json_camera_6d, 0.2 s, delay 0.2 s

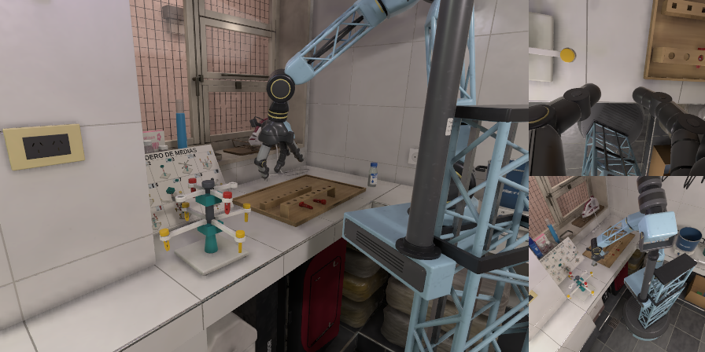R 24 -23 1018, -8 86 50, 66 -33 68, 38, tips 0 -32 176, 30 124 158, 0 29 178, -30 123 158. Base. Camera 503, 1 -96 -27
{"arm": {"position": [0.024, -0.023, 1.018], "rotation": [-0.749, -0.388, 0.537, 0.657, -0.331, 0.677], "gripper": 0.038, "thumb": [0.000, -0.032, 0.176], "index": [0.030, 0.124, 0.158], "middle": [0.000, 0.029, 0.178], "ring": [-0.030, 0.123, 0.158]}, "base": [0.000, 0.000, 0.000]}

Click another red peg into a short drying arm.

{"arm": {"position": [0.089, -0.020, 1.114], "rotation": [-0.694, -0.480, 0.537, 0.707, -0.313, 0.634], "gripper": 0.038, "thumb": [0.000, -0.032, 0.176], "index": [0.030, 0.124, 0.158], "middle": [0.000, 0.030, 0.178], "ring": [-0.030, 0.125, 0.157]}, "base": [0.000, 0.000, 0.000]}
